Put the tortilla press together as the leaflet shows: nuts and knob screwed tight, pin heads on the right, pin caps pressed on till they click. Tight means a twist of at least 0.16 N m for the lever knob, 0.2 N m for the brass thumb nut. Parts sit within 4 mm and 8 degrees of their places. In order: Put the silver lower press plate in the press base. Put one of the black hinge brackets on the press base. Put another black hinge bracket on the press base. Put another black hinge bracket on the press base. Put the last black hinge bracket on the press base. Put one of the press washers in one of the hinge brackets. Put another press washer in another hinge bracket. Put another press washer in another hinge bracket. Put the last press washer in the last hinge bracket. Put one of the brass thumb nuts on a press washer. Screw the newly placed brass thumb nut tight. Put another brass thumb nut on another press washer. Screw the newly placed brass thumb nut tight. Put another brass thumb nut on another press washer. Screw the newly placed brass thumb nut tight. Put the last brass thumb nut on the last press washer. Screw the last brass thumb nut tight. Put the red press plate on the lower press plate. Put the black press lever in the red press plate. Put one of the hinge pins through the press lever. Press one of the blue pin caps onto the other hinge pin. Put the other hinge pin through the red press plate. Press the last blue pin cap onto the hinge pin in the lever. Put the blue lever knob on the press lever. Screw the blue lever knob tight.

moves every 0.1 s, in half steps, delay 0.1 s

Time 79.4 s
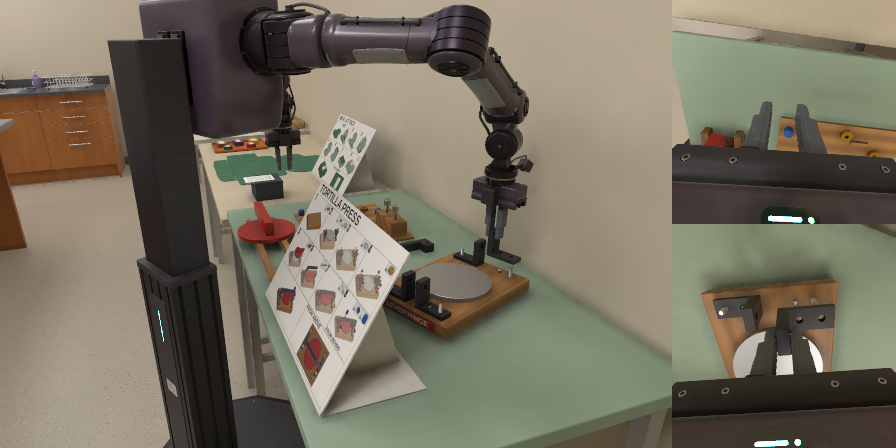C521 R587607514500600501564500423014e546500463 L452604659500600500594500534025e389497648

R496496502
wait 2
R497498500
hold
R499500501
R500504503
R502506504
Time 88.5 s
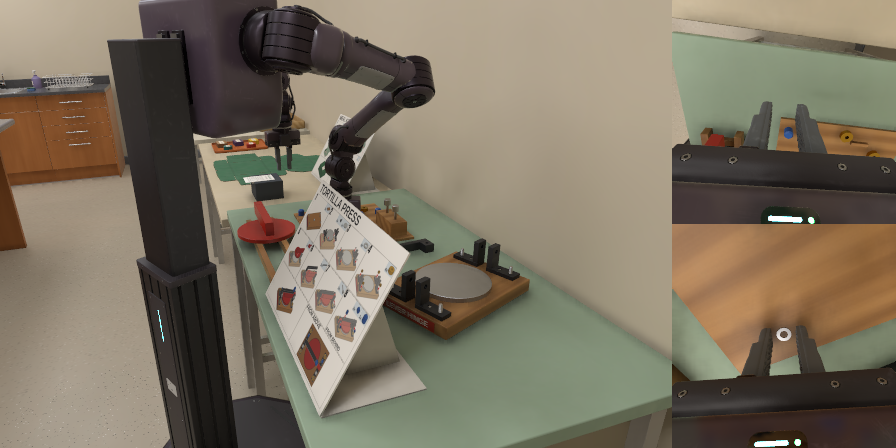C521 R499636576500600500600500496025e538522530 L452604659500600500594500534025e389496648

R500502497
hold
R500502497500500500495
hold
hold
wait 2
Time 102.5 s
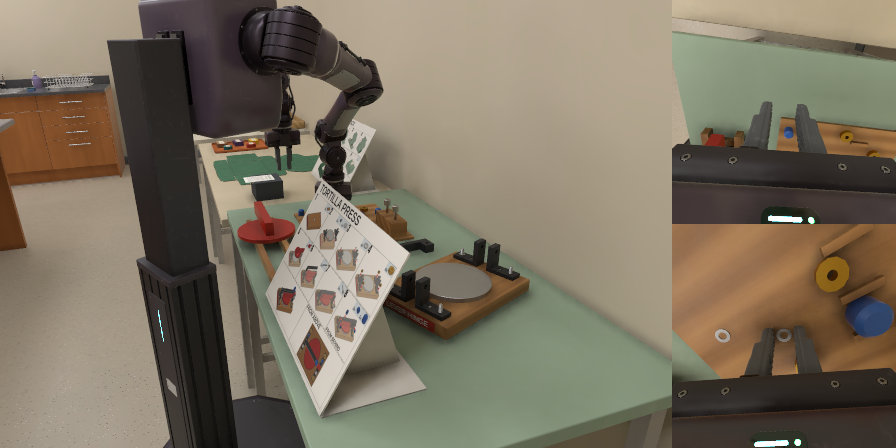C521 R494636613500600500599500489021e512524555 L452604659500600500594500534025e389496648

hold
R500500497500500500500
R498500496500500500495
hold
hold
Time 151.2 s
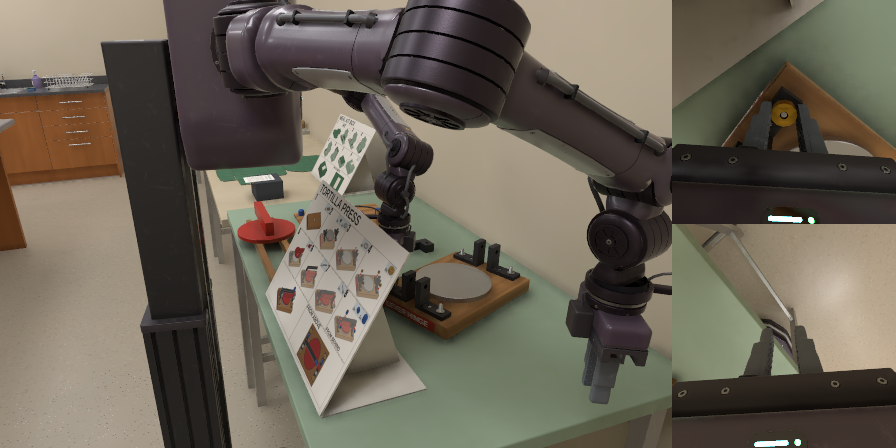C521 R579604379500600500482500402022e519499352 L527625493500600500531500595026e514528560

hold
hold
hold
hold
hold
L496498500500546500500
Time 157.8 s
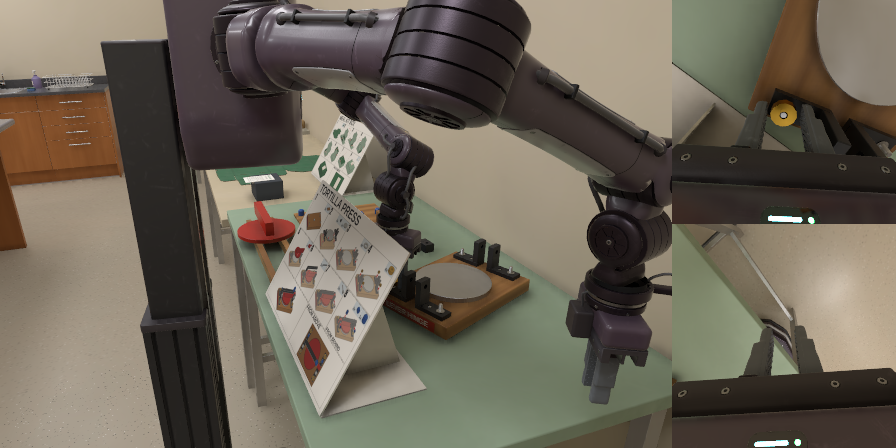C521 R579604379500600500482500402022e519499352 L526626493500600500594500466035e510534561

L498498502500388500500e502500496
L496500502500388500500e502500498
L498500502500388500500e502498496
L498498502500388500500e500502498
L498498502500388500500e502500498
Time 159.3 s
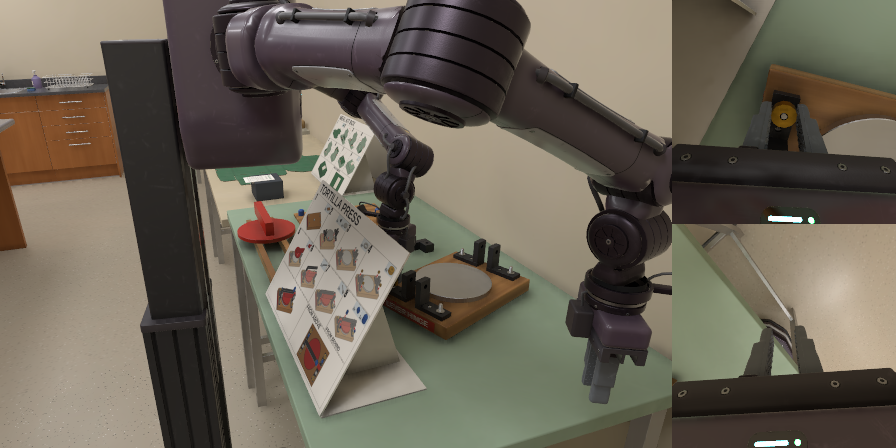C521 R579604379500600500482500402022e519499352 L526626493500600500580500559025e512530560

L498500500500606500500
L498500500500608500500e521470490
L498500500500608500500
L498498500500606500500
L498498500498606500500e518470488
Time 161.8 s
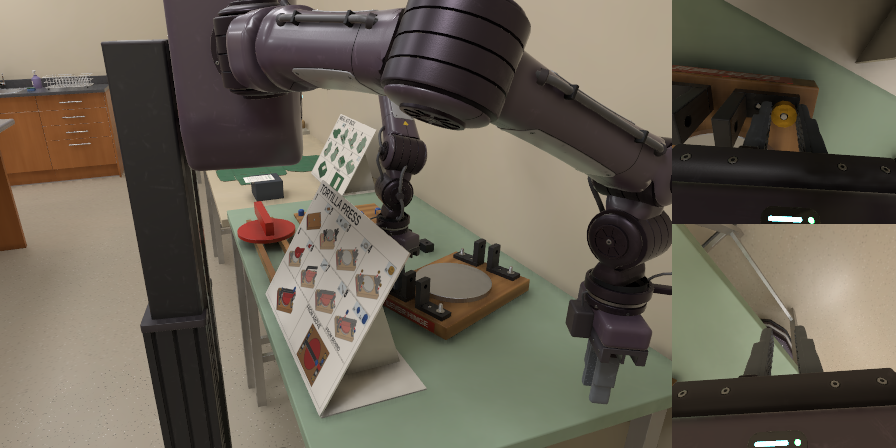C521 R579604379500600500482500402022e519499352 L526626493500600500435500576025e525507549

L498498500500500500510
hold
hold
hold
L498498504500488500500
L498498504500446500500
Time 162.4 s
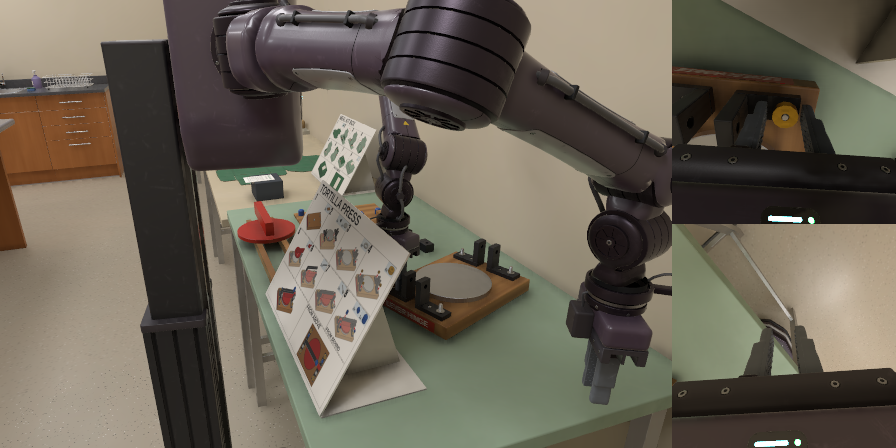C521 R579604379500600500482500402022e519499352 L526626493500600500433500574035e525507549

L498500504500404500500
L498500504500388500500
L498500502500386500500
L498500502500386500500
L496500502500386500500
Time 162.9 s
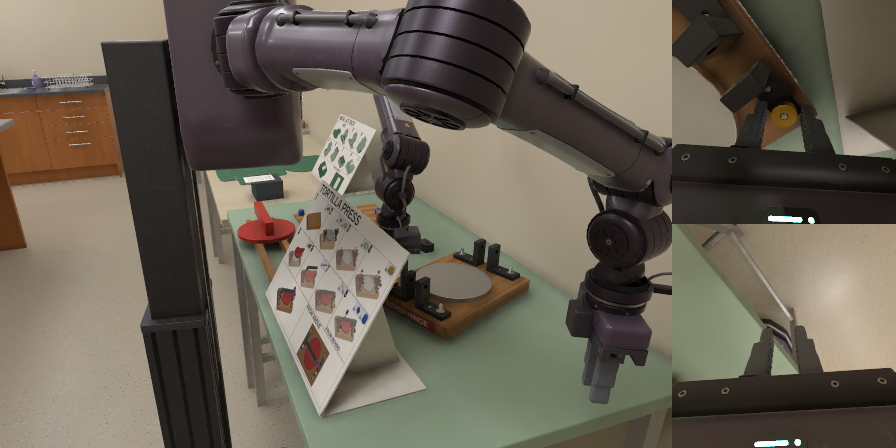C521 R579604379500600500482500402022e519499352 L526626493500600500400500493035e522515554

L498498502500386498500
L498498502500386498500
L498500500500386500500
L498500502500386500500
L498500502500386500500
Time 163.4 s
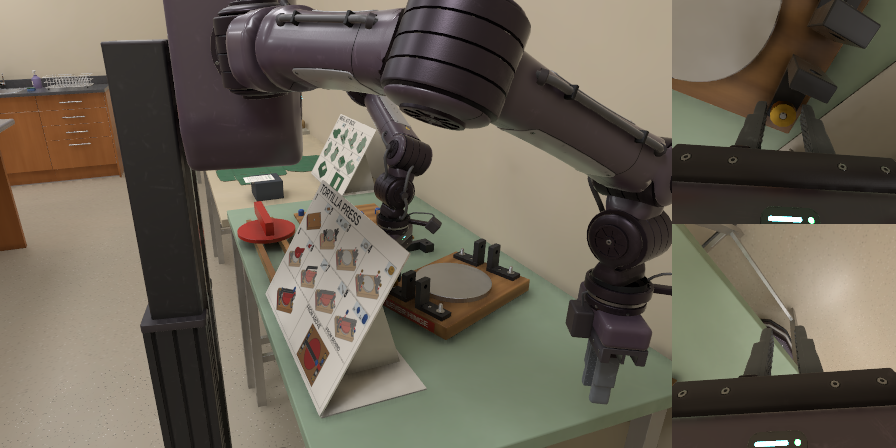C521 R579604379500600500482500402022e519499352 L526626493500600500470500405035e515526560

L498500502500386500500
L498498502500386500500e486522502
L498498500500386500500
L500500500500384498500
L498500502500384500500e490516501
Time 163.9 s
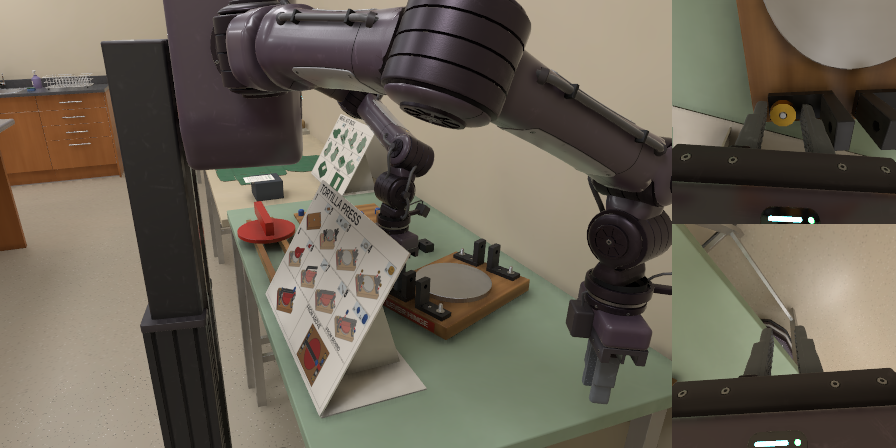C521 R579604379500600500482500402022e519499352 L526626493500600500571500429035e510534561

L498498502500386500500e498504498
L498498502500386500500e504496497
L496500502500386500500e502500496
L498500502500386500500e502498496
L498500502500386500500e500502498
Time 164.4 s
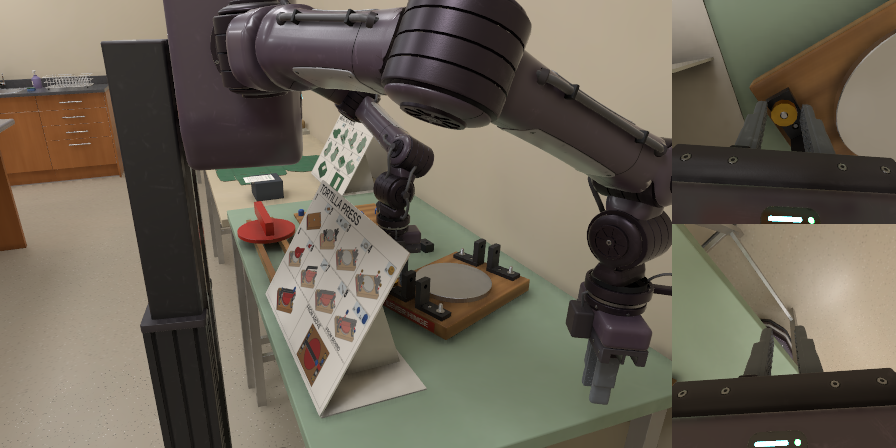C521 R579604379500600500482500402022e519499352 L526626493500600500595500530035e510534561

L498498502500386500500e502500496
L498498502500386500500e500502498
L498498502500396500465
L498500502500438500500
L498500502500480500500
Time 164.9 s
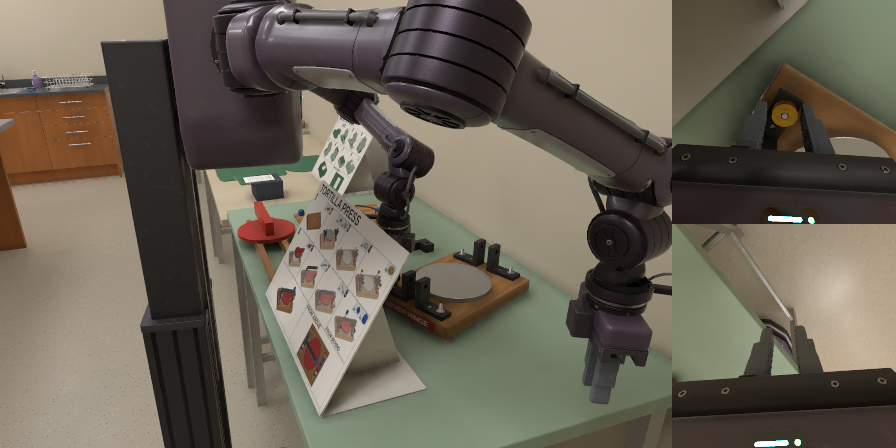C521 R579604379500600500482500402022e519499352 L526626493500600500536500593035e509535561

hold
hold
hold
L498498500498512500500
L498498500498554500500
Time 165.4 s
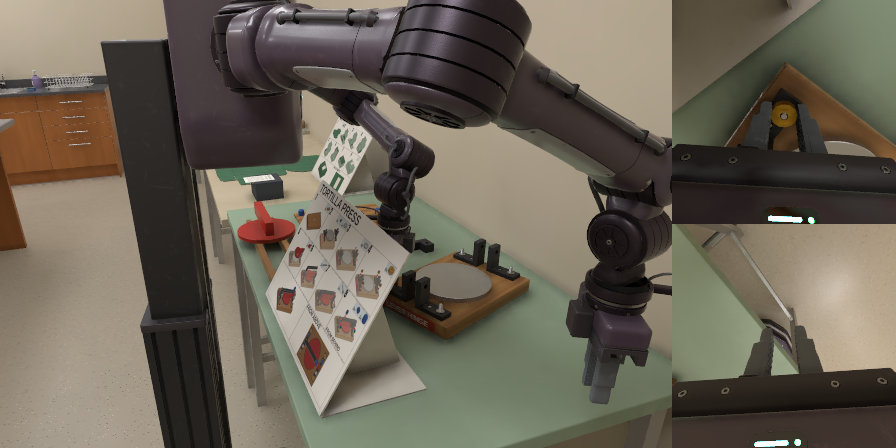C521 R579604379500600500482500402022e519499352 L526626493500600500537500593025e508536561

L498498500500594500500e521474494
L498498500500610500500
L498498500500614500500
L498498500500614500500
L498498500500616500500e521470492
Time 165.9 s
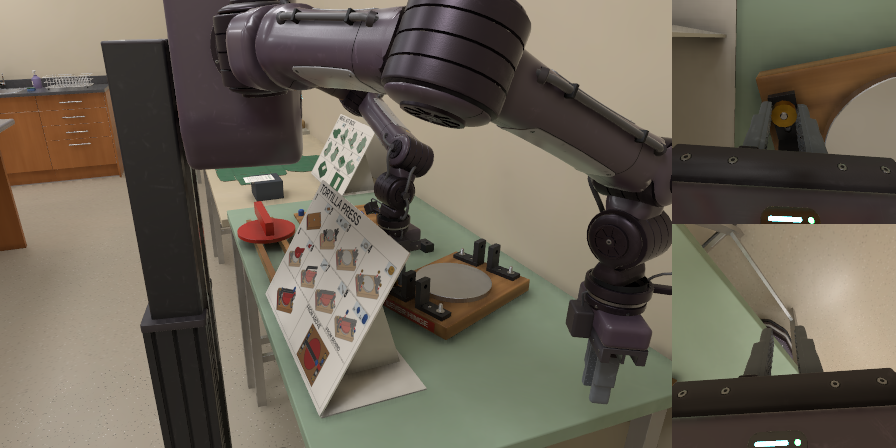C521 R579604379500600500482500402022e519499352 L526626493500600500598500520025e513529560

L498498500500616500500
L498498500500614500500e522466488
L498498500498614500500
L498498500500614500500
L498498500500614500500e520468482
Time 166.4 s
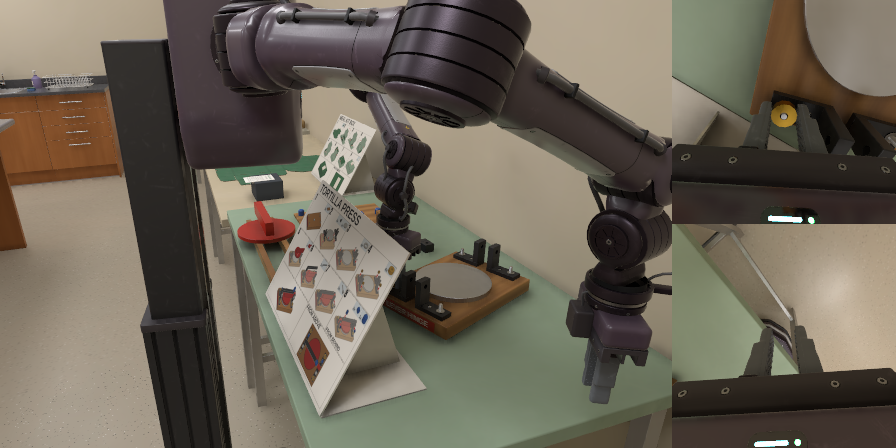C521 R579604379500600500482500402022e519499352 L526626493500600500570500429025e517522558

L498498500500616500500
L498498500500614500500
L498498500500614500500e519464474
L498498500500614500500
L498498500500616500500e512474483
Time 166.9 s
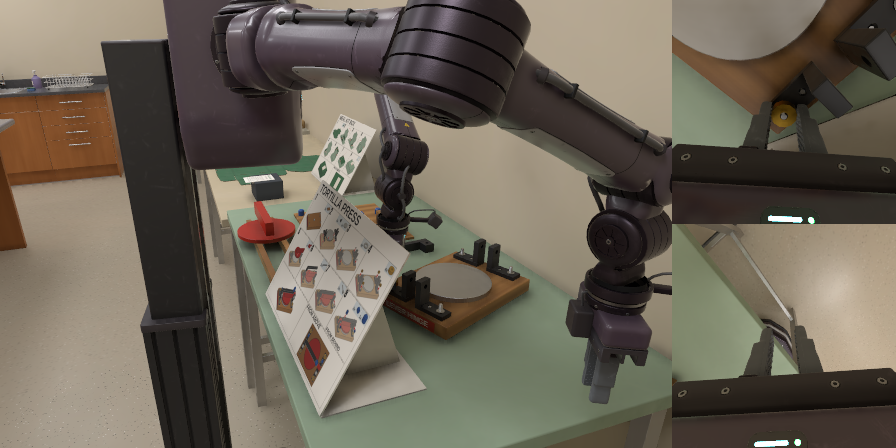C521 R579604379500600500482500402022e519499352 L526626493500600500459500409025e524511552

L498498500500616500500e505490491
L498498500500614500500e502496496
L498498500500614500500e500502500
L498498500500614500500e500500504
L498498500500614500500e500500498
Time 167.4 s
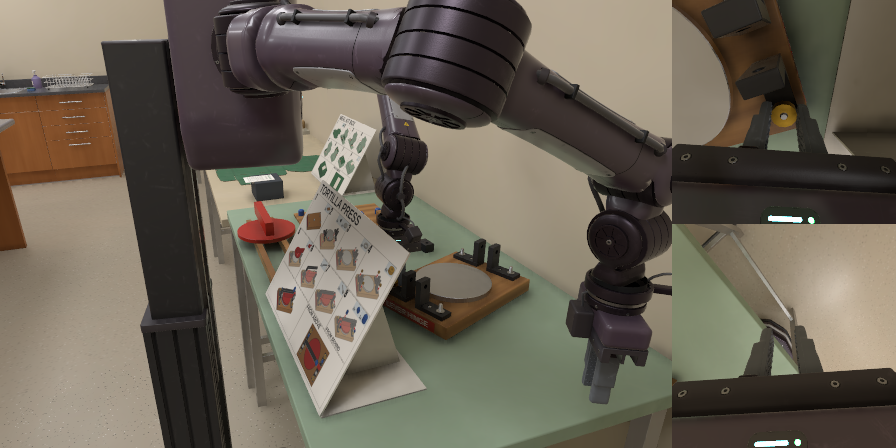C521 R579604379500600500482500402022e519499352 L526626493500600500400500494025e524510551

L498496500500614500500e500500500
L498496500500614500500
L498496500500604500500
L498496500500562500500
L498496500500520500500
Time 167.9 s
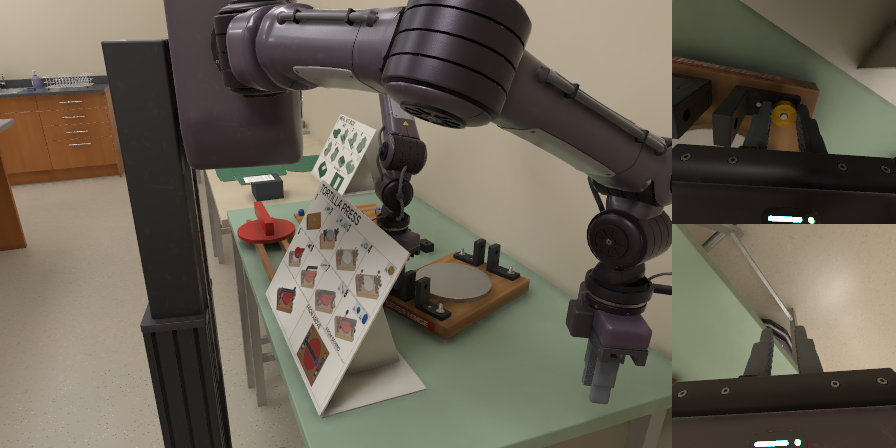C521 R579604379500600500482500402022e519499352 L526626493500600500435500576025e526506548

hold
hold
L498496500500500500510
hold
hold
hold
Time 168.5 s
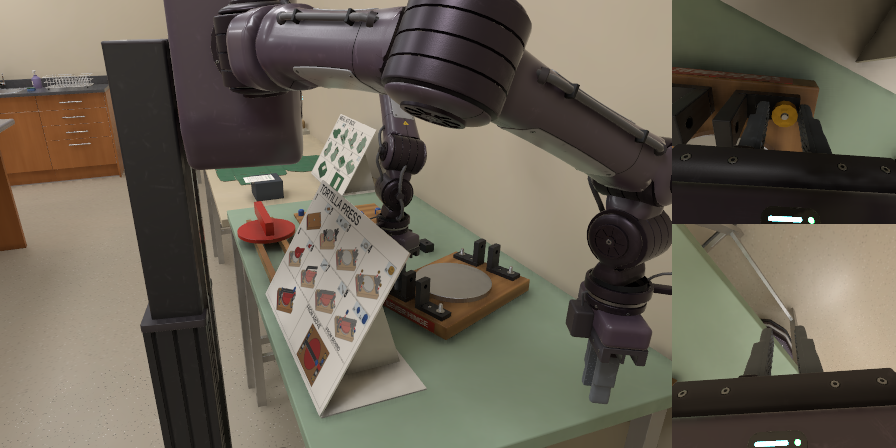C521 R579604379500600500482500402022e519499352 L526626493500600500436500577035e526506548

L498500504500488500500
L498500504500446500500
L498500504500406500500
L498500504500390500500
L498500502500388500500
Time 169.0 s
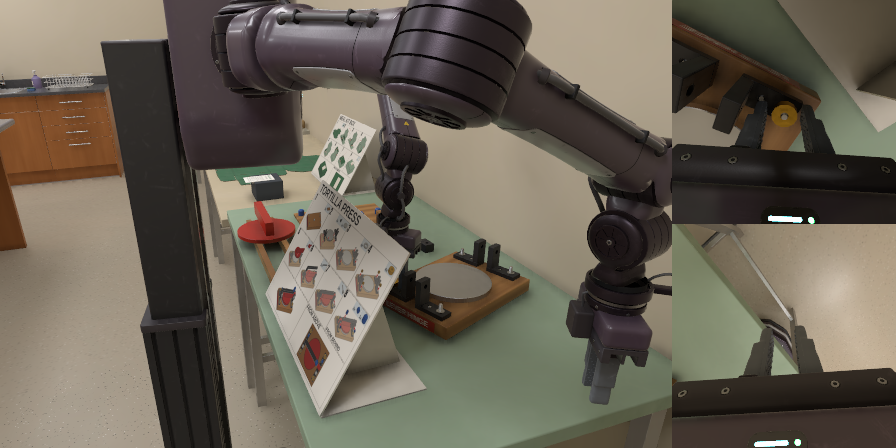C521 R579604379500600500482500402022e519499352 L526626493500600500404500528035e523511552

L498500502500388500500
L498500502500388500500
L498498502500388500500
L498498502500388498500
L498500502500388498500
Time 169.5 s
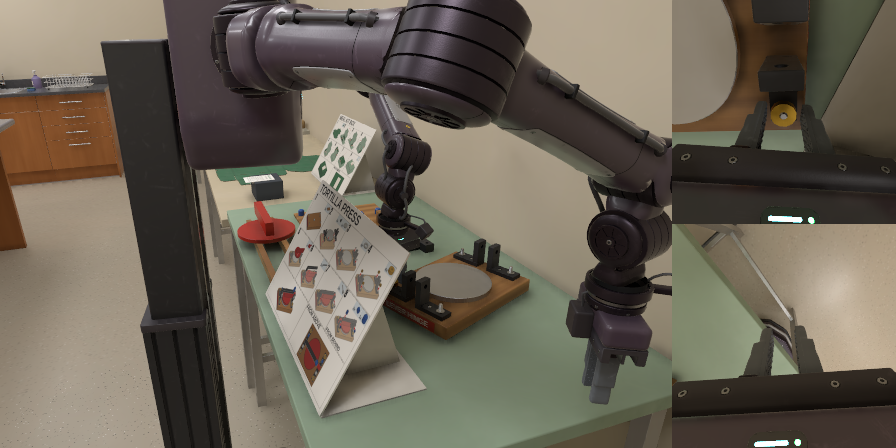C521 R579604379500600500482500402022e519499352 L526626493500600500430500429035e518521558

L496500500500388500500
L498500502500388500500
L498500502500388500500
L498498502500388500500
L498498502500388500500e488520503
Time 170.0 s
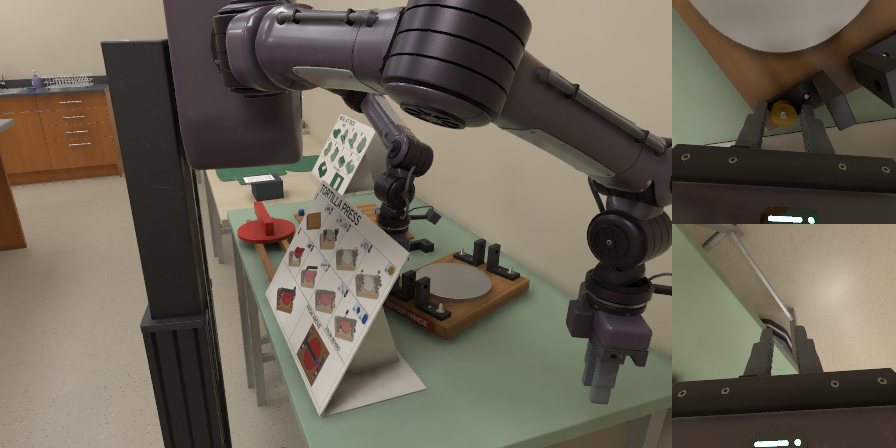C521 R579604379500600500482500402022e519499352 L526626493500600500529500404035e512530561

L498500502500388500500
L498500500500388500500
L498500502500388500500e494510497
L498498502502388500500
L498498502500388500500e504498497
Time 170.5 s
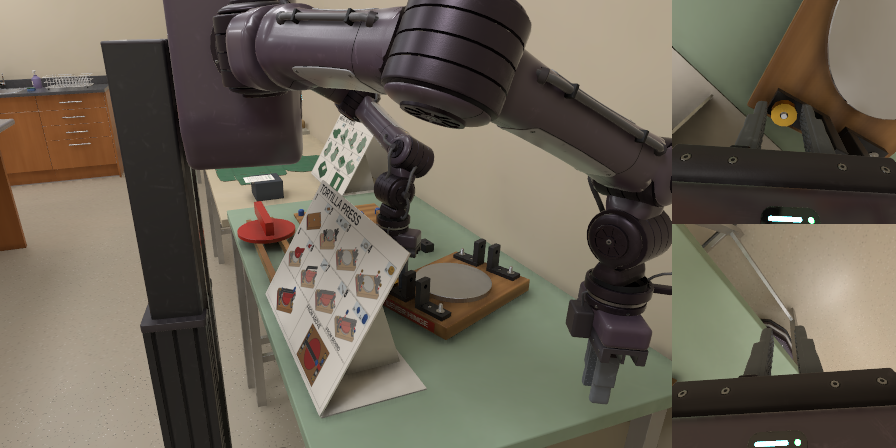C521 R579604379500600500482500402022e519499352 L526626493500600500598500479035e509534561

L496500502500386500500
L500498502500388500500e504496497
L498500502500400500465
L498498500500440500500e500500496
L496500502500480500500
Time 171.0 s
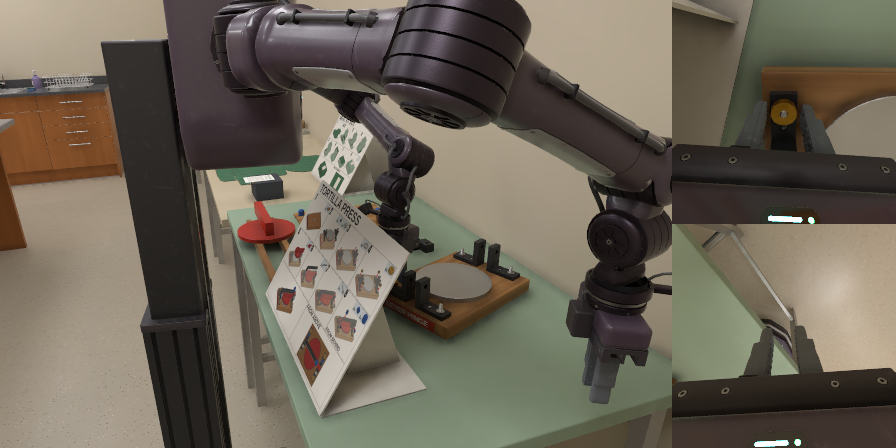C521 R579604379500600500482500402022e519499352 L526626493500600500577500563035e509534561

hold
hold
hold
L496500502500510500500
L496500502500548500500
L496500502500588500500
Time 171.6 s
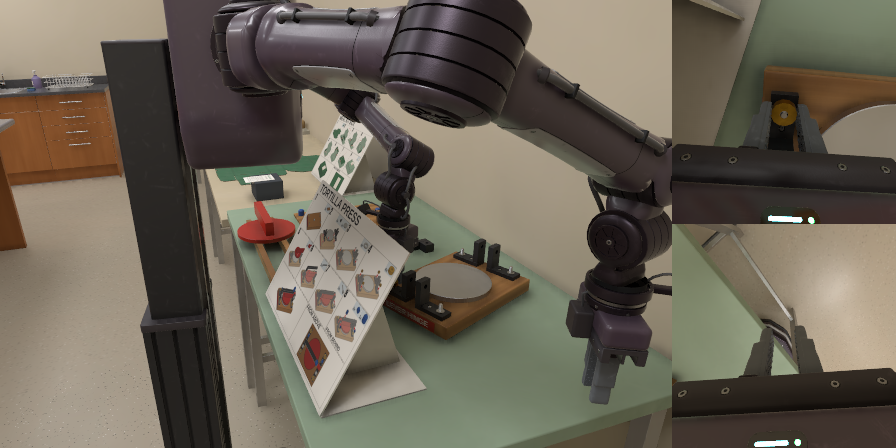C521 R579604379500600500482500402022e519499352 L526626493500600500581500558025e510533561

L496500502500604500500
L498500502500606500500e521472490
L498500502500606500500
L498500502500606500500
L498500502500604500500
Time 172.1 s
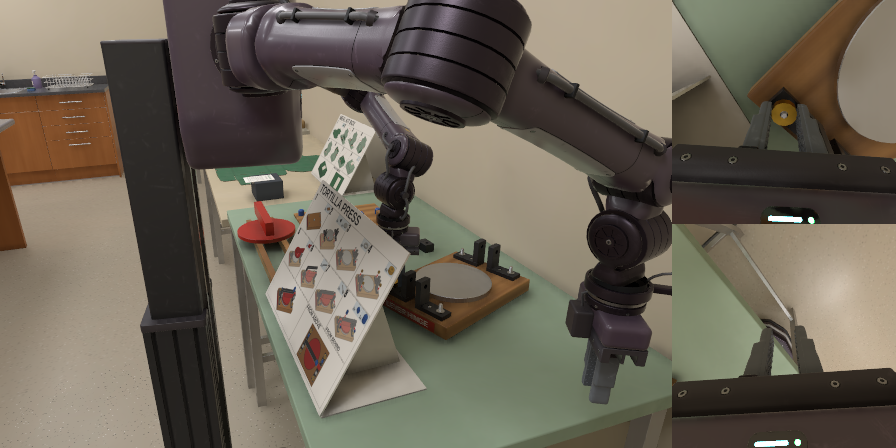C521 R578604379500600500482500402022e519499352 L526626493500600500594500465025e515526560

L498500502500606500500e522470486
L498500502500606500500
L498500502500606500500
L498498500500604500500
L498498500500604500500e521464478
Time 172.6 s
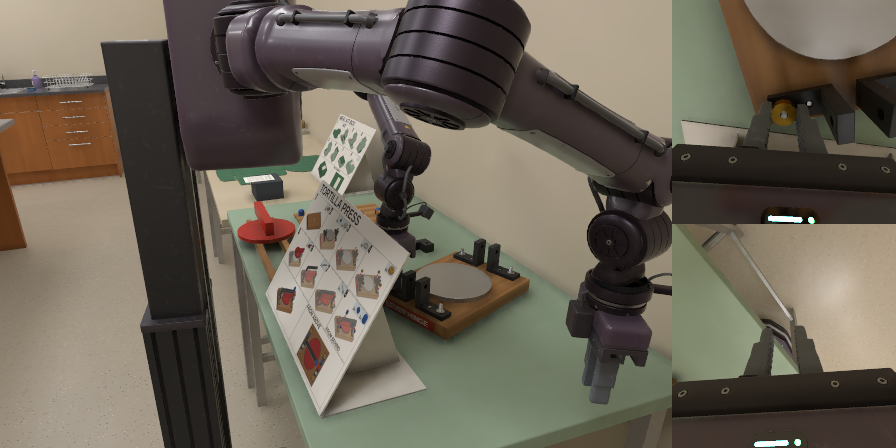C521 R579604379500600500482500402022e519499352 L526626493500600500521500402025e519519557

L498498500500606500500
L498498500500606500500
L498498500500606500500
L498498500500606500500
L498498500500606500500e507486489
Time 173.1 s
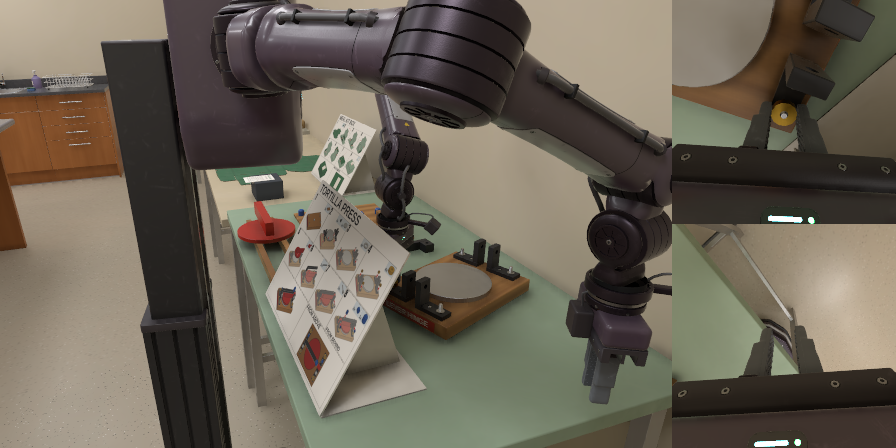C521 R579604379500600500482500402022e519499352 L526626493500600500428500430025e524510551

L498498500500606500500e500502500
L498498500498604500500e500498498
L498498500498596500500e498504502
L498498502500560500500
hold
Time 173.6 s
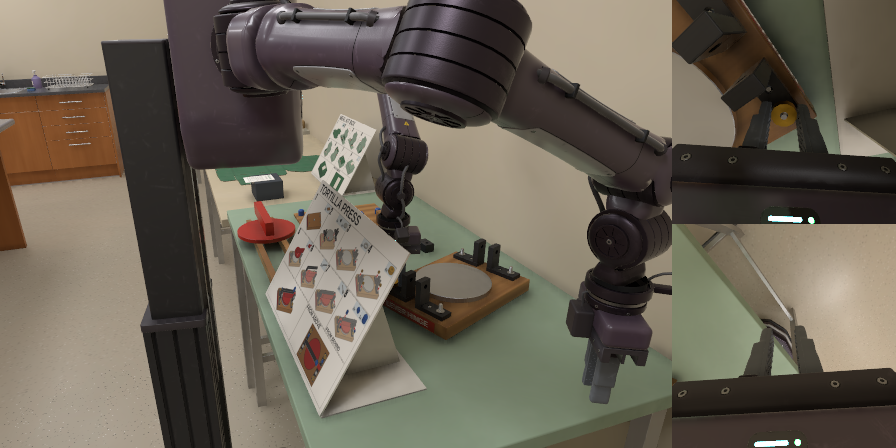C521 R579604379500600500482500402022e519499352 L526626493500600500401500514026e524510551

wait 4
L498498504
hold
hold
L498498504500530500500e502494500
L498498504500560500500e500500504
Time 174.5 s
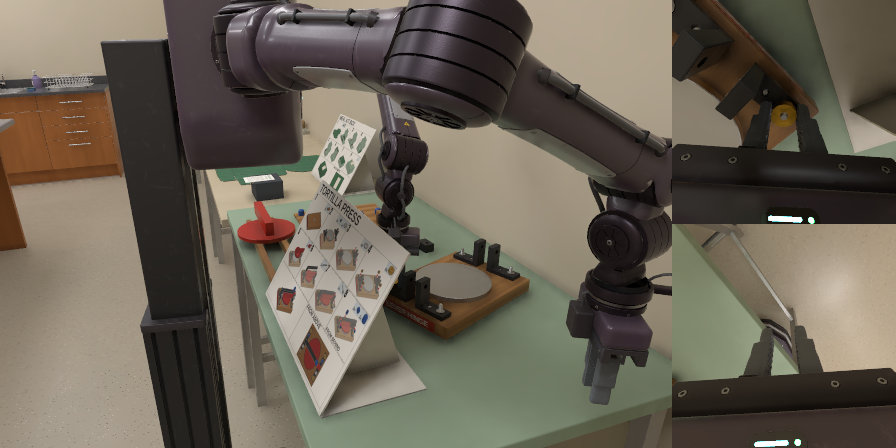C521 R579604379500600500482500402022e519499352 L526626493500600500402500520026e524510551

L498498502500570500500
L498498502500568500500
L496498500500570500500
L496498500500568500500
L496498502500542500500
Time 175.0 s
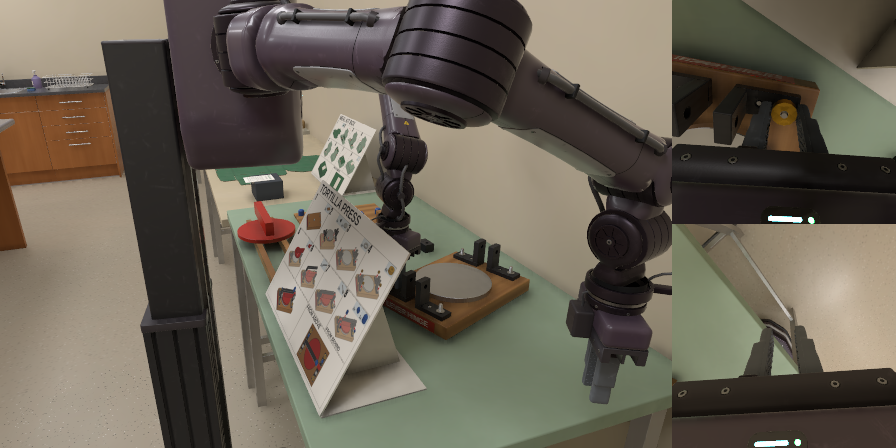C521 R579604379500600500482500402022e519499352 L526626493500600500438500579026e526506548

L498498504500514500500
hold
hold
L498498502500502500510
hold
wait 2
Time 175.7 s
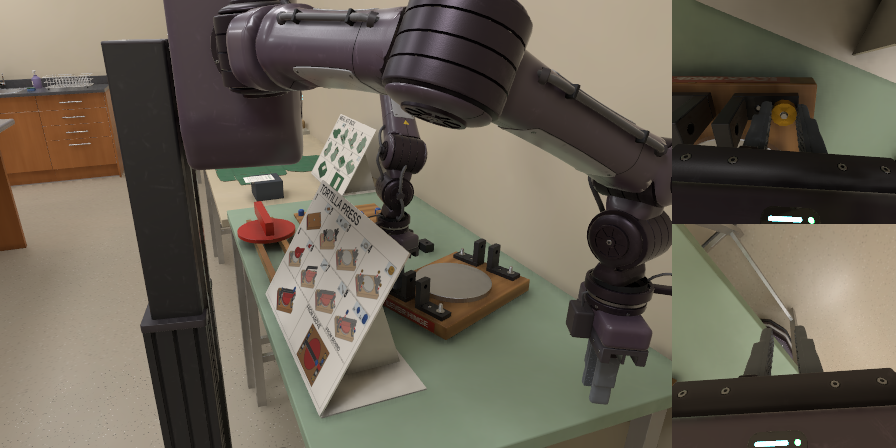C521 R579604379500600500482500402022e519499352 L526626493500600500443500582025e526505547

hold
L498498502
hold
hold
L498482502
L498464502
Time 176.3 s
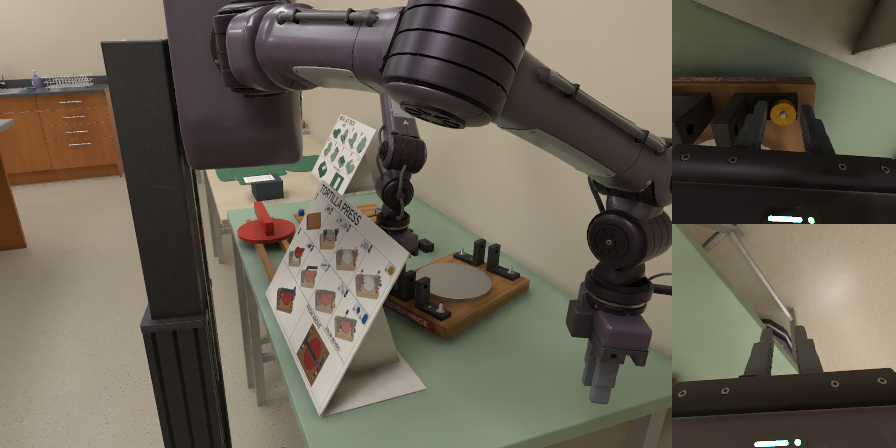C521 R579604379500600500482500402022e519499352 L526625493500600500444500583035e526504548

L501462506500498500500
L508468517500496500500
L523480541500486500500
L540492567500472500500
L550500585500450500500
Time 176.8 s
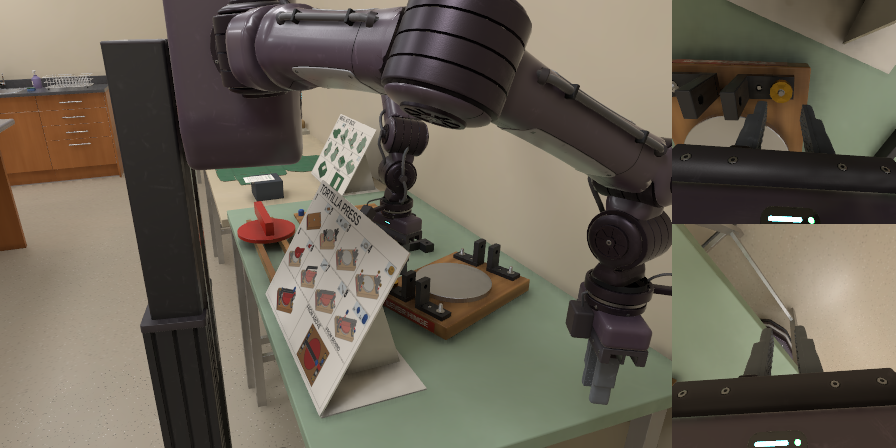C521 R578604379500600500482500402022e519499352 L530617499500600500437500578035e523498556

L555504593500432500500e464510568
L545504592500422500500e453526575
L534504591500418500500e452526567
L521504591500416498500e449524560
L513504592500418498500e445528556
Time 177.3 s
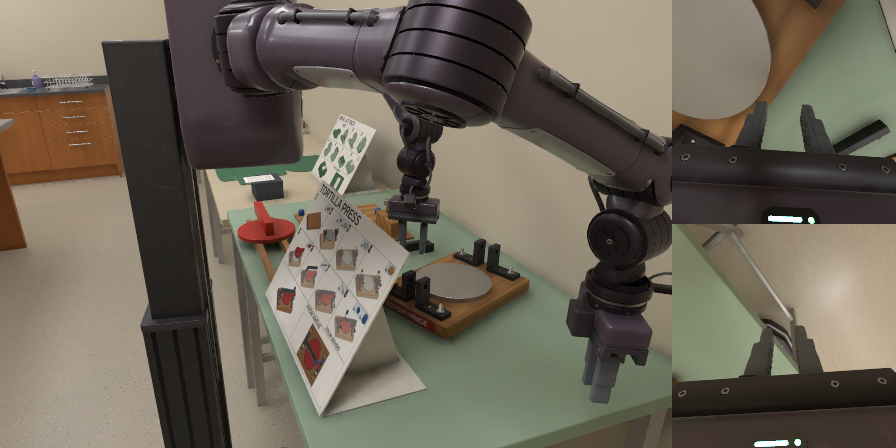C521 R579604380500600500482500402022e519499352 L542618522499600500404500528035e512502572

L503502595500418500500e441522553
L493502596500418500500e444510546
L485502595500416500500
L479504592500418500500
L473504591500418500500
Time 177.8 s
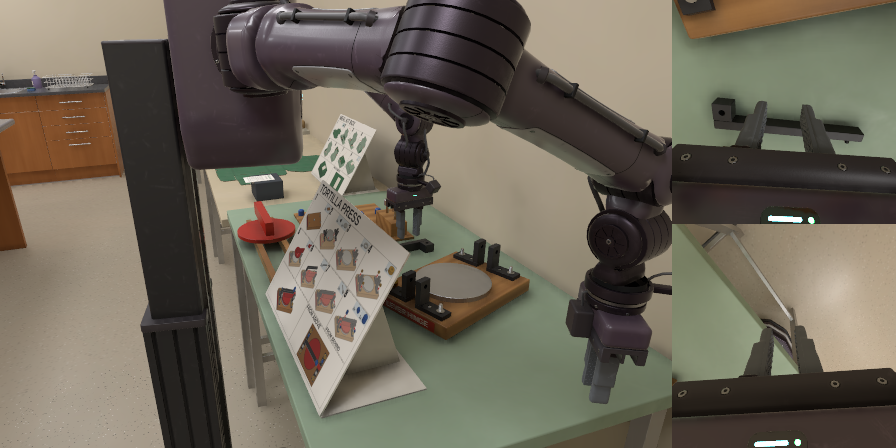C521 R579604379500600500482500402022e519499352 L541620550500600500418499443035e492506588

L471502591502416500500
L465502589502416500500
L462502586500418498500
L458504586500418500500
L456502583500418500500
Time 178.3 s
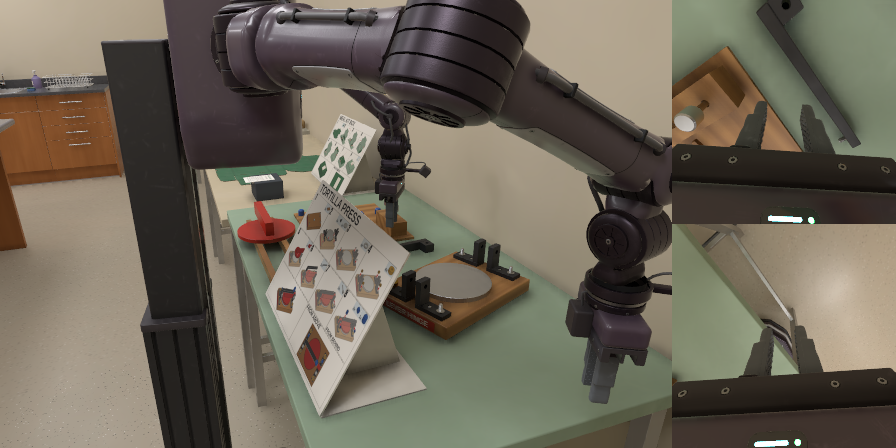C521 R579604380500600500482500402022e519499352 L533620572500600500475500403035e477507594

L456502581500418500500
L456502583500416500500
L456502585500416500500
L456502583502418500500
L458502584502418500500
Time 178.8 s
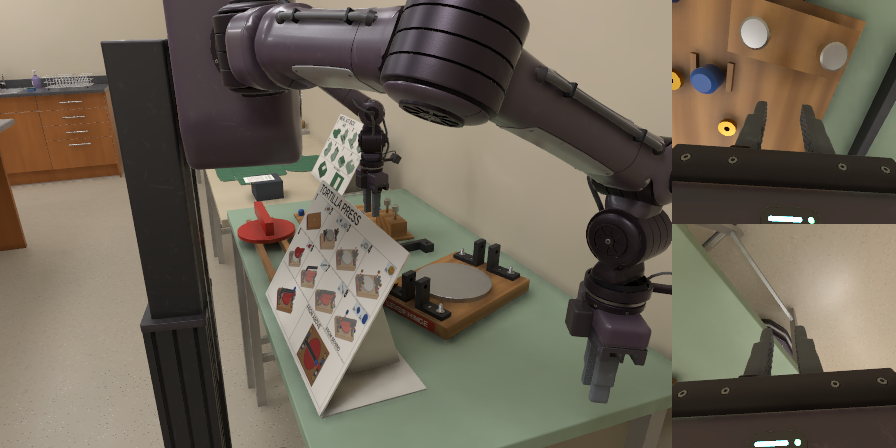C521 R578604380500600500482500402022e519499352 L519622598500600500559500419035e460505598

L458502584500418500500
L458500584500416500500
L458500586500416500500
L455502589500418500500
L455502593502422500500
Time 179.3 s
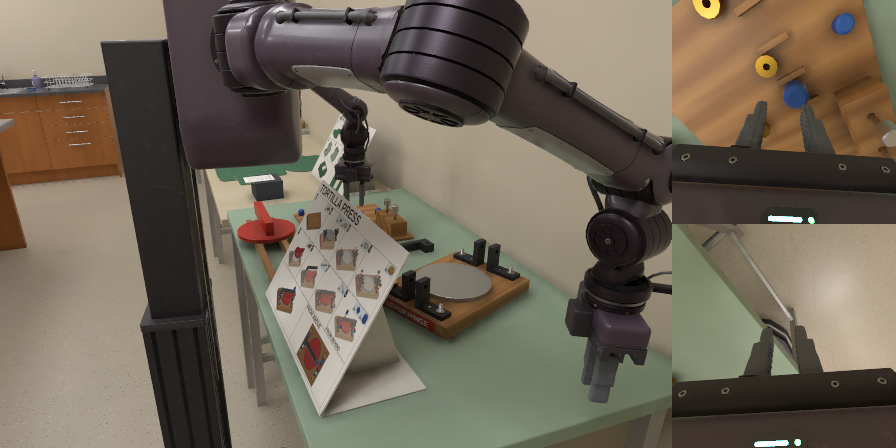C521 R578604380500600500482500402022e519499352 L509622619500600499598500478035e455505598

L454500595502438500500
L457500590500458500500e523506497
L468500569500476500500
L481498544
L488498519502498500500
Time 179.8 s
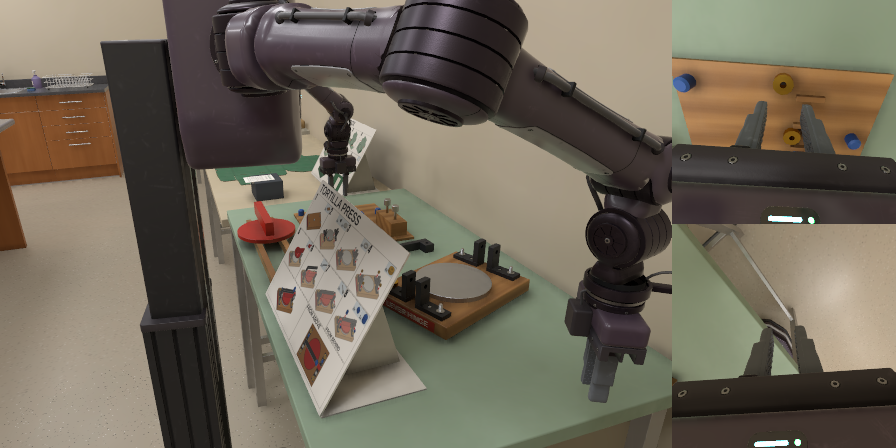C521 R578604380500600500482500402022e519499352 L497623644500600499595500530035e459507598

hold
hold
L498498498
L498502498
L498514498
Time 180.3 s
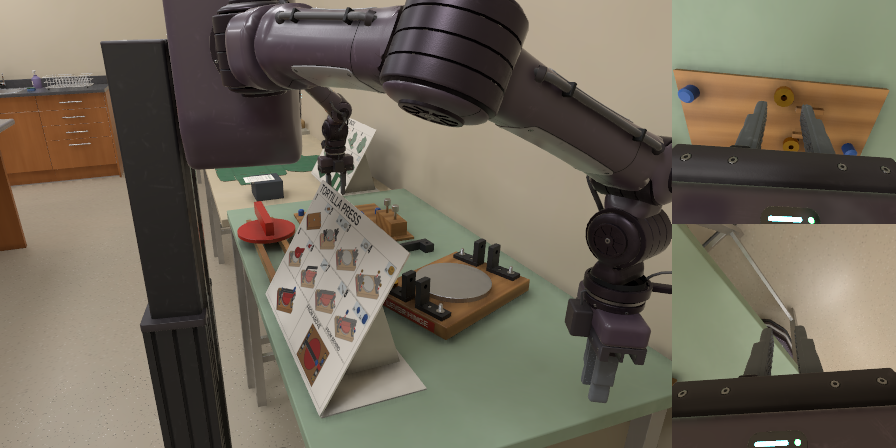C521 R578604380500600500482500402022e519499352 L496623645500600500595500530035e459507598

L498526496
L498538496
L498546496
L498540498
L498528498
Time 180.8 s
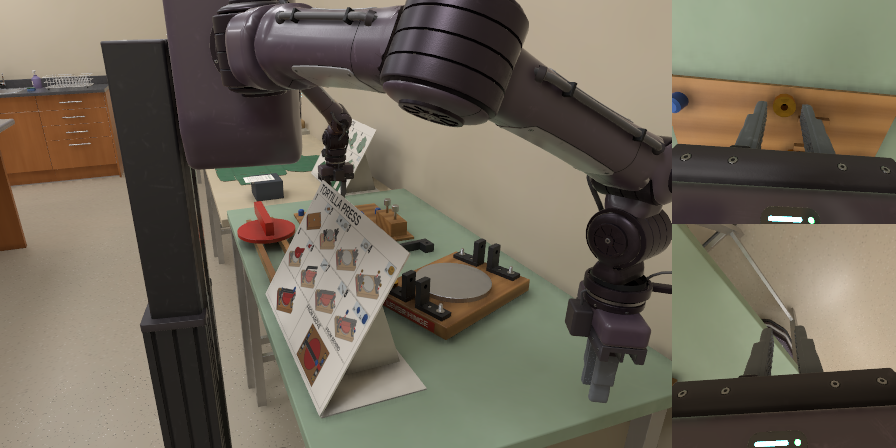C521 R578604380500600500482500402022e519499352 L496632645500600500595500530035e463512596

L498512498
hold
L498498498
L498498498500500500465
hold
hold
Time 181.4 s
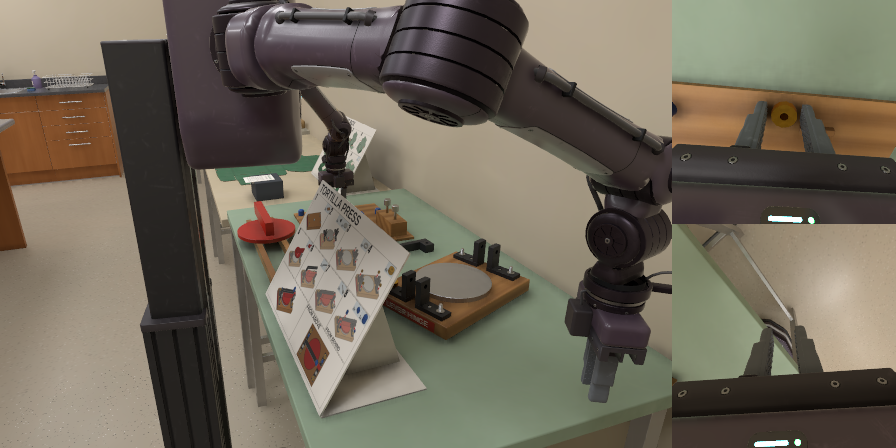C521 R578604380500600500482500402022e519499352 L496636645500600500595500530035e466515596

hold
hold
hold
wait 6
L499496494
hold
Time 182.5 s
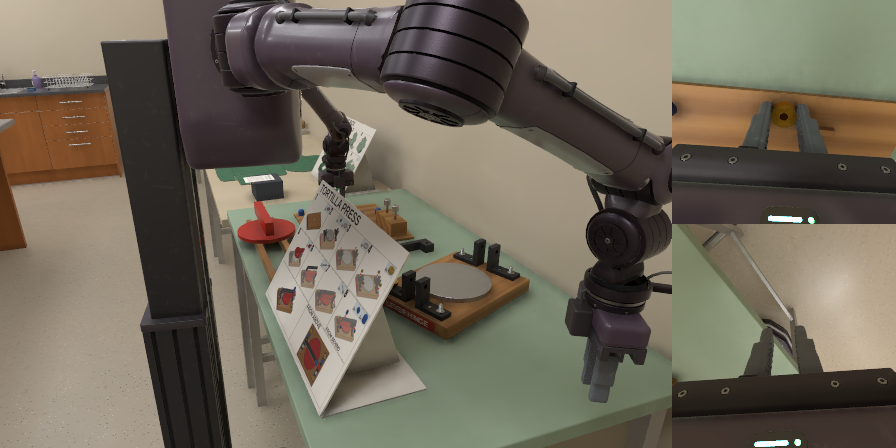C521 R578604380500600500482500402022e519499352 L496636645500600500595500530026e465515596

hold
hold
L498480498
L498456498
L498424498
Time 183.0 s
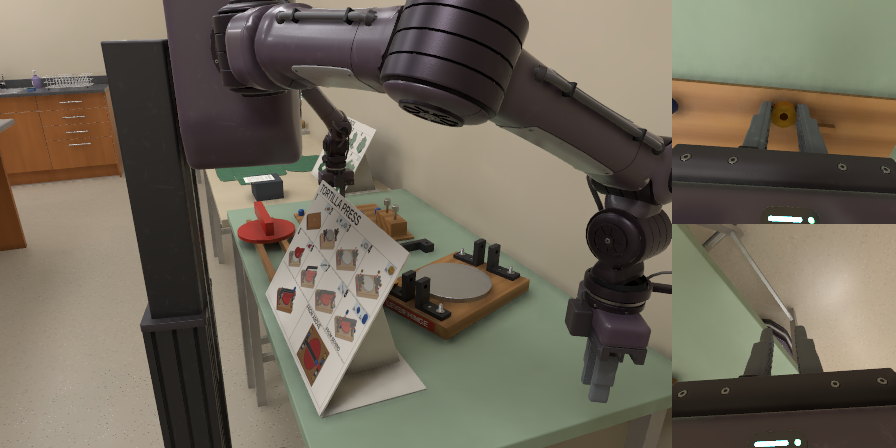C521 R579604380500600500482500402022e519499352 L496634644500600500595500530026e464513596

L498402496
L506400487500498500500
L517412472500494500500
L541436446500490500500
L562458421498486500500
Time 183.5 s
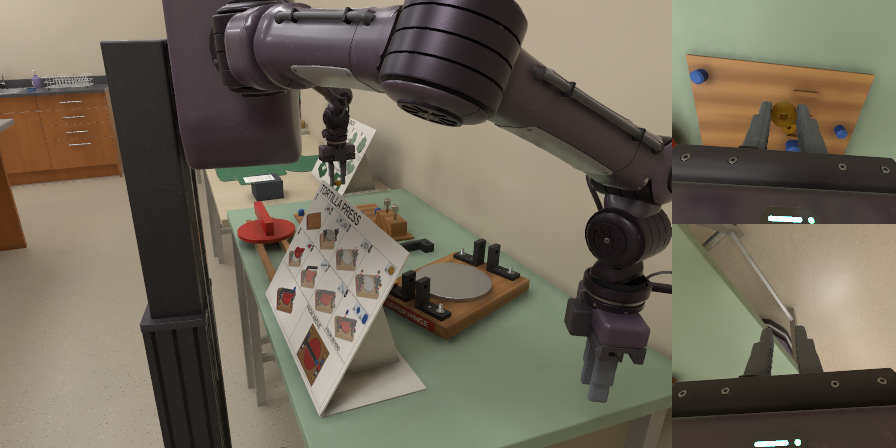C521 R578604380500600500482500402022e519499352 L498611642500600501595500532026e451502598

L573478408498484502500
L576492404500482500500
L574498402500480500500
L570498400500480500500
L570498400500482500500e559504497
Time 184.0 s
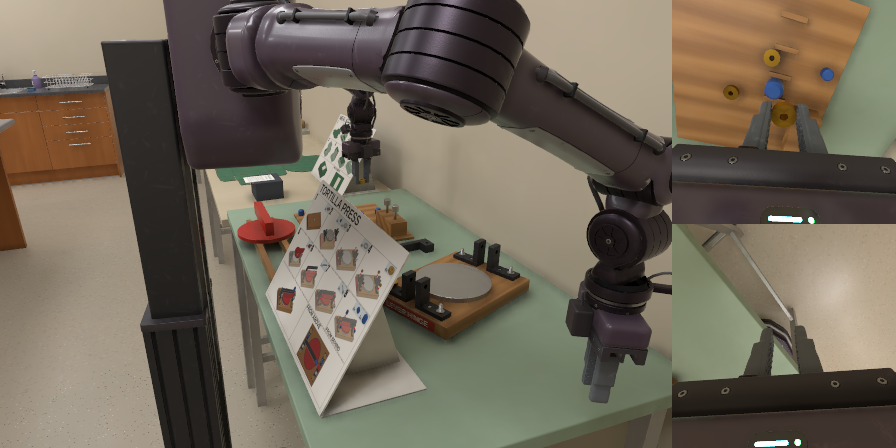C521 R579604380500600500482500402022e519499352 L520606616500600500587500549026e457503598

L568498399500482500500e565502494
L569496397498480500500
L563498397498480500500
L561498394500482500500
L557500394500482500500
